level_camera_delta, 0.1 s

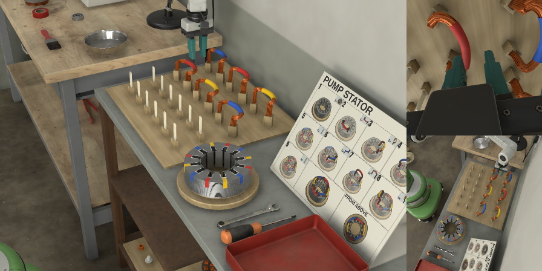R -28 891 1849, -1 100 0, 90 1 45, 28. Base. Camera 1007, -1 55 84, 100 1 0

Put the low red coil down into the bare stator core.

R496504500500500500500 B500500500
